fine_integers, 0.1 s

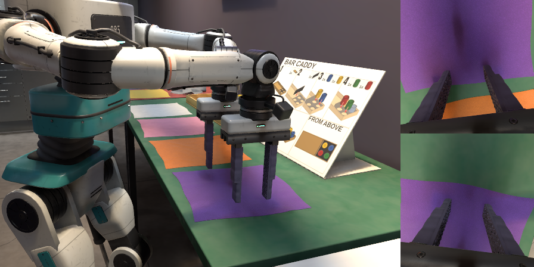R 545 -184 34, 0 0 -100, -86 -51 0, 55. L 445 -21 31, -1 0 -100, -86 -51 1, 56. Base. Camera 623 -852 361, -26 92 -29, 96 28 1
54524,-18372,3358,-27265,15552,-43,5521,44512,-2131,3075,27231,-15526,-101,5620,0,0,0

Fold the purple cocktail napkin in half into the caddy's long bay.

54525,-18372,3007,-27263,15557,-44,5521,44536,-2088,2775,27232,-15523,-101,5620,2,4,3
